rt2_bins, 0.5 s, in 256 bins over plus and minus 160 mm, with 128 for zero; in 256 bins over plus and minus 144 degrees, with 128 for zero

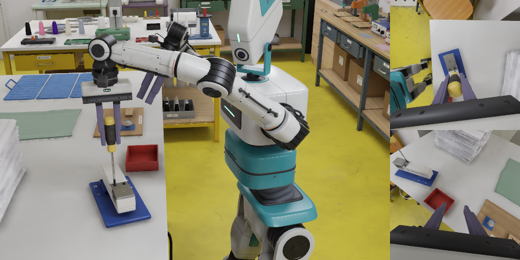R 389 -216 201, 52 16 -84, 29 -96 0, 55. L 550 164 224, 0 0 -100, 100 -3 1, 29. Base. Camera 646 1449 791, -23 -89 -39, -97 26 -1

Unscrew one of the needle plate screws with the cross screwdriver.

0 128 128 128 128 128 128 145 128 126 128 128 128 75 235 128 128 128
